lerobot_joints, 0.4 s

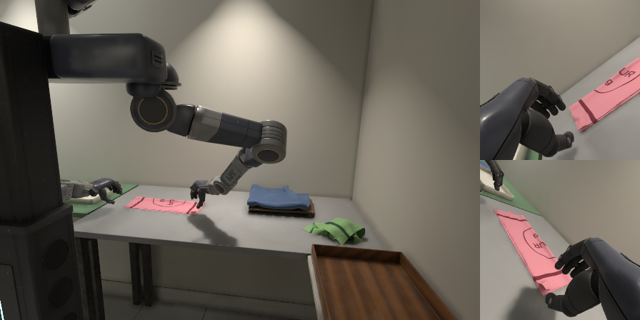R joints 71 72 -130 91 32 15 34, 477 -182 855, 30 36 -88, 67 57 47, 39, tips 15 20 125, 21 74 125, 4 74 126, -13 75 122, -28 77 109. L joints 60 -21 -31 99 66 -42 -84, 479 186 848, 59 -17 -79, -77 16 -61, 35, tips 15 -22 124, 21 -72 125, 4 -72 125, -13 -73 122, -27 -75 109. Torso joints 622. Base. Camera -549 -515 1259, 97 14 -21, 15 -99 2
{"right_j1.pos": 70.9, "right_j2.pos": 71.9, "right_j3.pos": -130.5, "right_j4.pos": 91.3, "right_j5.pos": 31.8, "right_j6.pos": 14.7, "right_j7.pos": 33.8, "right_grip.pos": 41, "right_thumb_x.pos": 14.8, "right_thumb_y.pos": 19.7, "right_thumb_z.pos": 124.8, "right_index_x.pos": 20.9, "right_index_y.pos": 74.2, "right_index_z.pos": 125.5, "right_middle_x.pos": 3.9, "right_middle_y.pos": 74.3, "right_middle_z.pos": 125.6, "right_ring_x.pos": -13.0, "right_ring_y.pos": 74.7, "right_ring_z.pos": 121.8, "right_little_x.pos": -27.6, "right_little_y.pos": 76.8, "right_little_z.pos": 109.0, "left_j1.pos": 59.7, "left_j2.pos": -20.6, "left_j3.pos": -31.3, "left_j4.pos": 99.1, "left_j5.pos": 66.2, "left_j6.pos": -42.1, "left_j7.pos": -83.6, "left_grip.pos": 37, "left_thumb_x.pos": 14.7, "left_thumb_y.pos": -21.6, "left_thumb_z.pos": 124.2, "left_index_x.pos": 21.2, "left_index_y.pos": -72.0, "left_index_z.pos": 125.3, "left_middle_x.pos": 3.7, "left_middle_y.pos": -72.2, "left_middle_z.pos": 125.2, "left_ring_x.pos": -13.0, "left_ring_y.pos": -72.8, "left_ring_z.pos": 121.6, "left_little_x.pos": -27.4, "left_little_y.pos": -74.5, "left_little_z.pos": 109.4, "t1.pos": 621.5, "forward.pos": 0.0, "left.pos": 0.0, "turn_left.pos": 0.0}

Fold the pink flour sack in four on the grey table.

{"right_j1.pos": 69.0, "right_j2.pos": 72.8, "right_j3.pos": -130.3, "right_j4.pos": 90.8, "right_j5.pos": 32.1, "right_j6.pos": 14.7, "right_j7.pos": 34.8, "right_grip.pos": 43, "right_thumb_x.pos": 14.9, "right_thumb_y.pos": 19.5, "right_thumb_z.pos": 124.8, "right_index_x.pos": 20.9, "right_index_y.pos": 75.2, "right_index_z.pos": 125.5, "right_middle_x.pos": 3.9, "right_middle_y.pos": 75.3, "right_middle_z.pos": 125.6, "right_ring_x.pos": -13.0, "right_ring_y.pos": 75.7, "right_ring_z.pos": 121.8, "right_little_x.pos": -27.6, "right_little_y.pos": 77.0, "right_little_z.pos": 109.0, "left_j1.pos": 59.7, "left_j2.pos": -20.8, "left_j3.pos": -31.0, "left_j4.pos": 99.6, "left_j5.pos": 65.9, "left_j6.pos": -42.6, "left_j7.pos": -83.3, "left_grip.pos": 37, "left_thumb_x.pos": 14.9, "left_thumb_y.pos": -21.7, "left_thumb_z.pos": 124.3, "left_index_x.pos": 21.1, "left_index_y.pos": -71.3, "left_index_z.pos": 125.3, "left_middle_x.pos": 3.8, "left_middle_y.pos": -72.2, "left_middle_z.pos": 125.2, "left_ring_x.pos": -12.9, "left_ring_y.pos": -72.0, "left_ring_z.pos": 121.5, "left_little_x.pos": -27.4, "left_little_y.pos": -74.7, "left_little_z.pos": 109.4, "t1.pos": 621.6, "forward.pos": 0.0, "left.pos": -0.1, "turn_left.pos": 0.0}
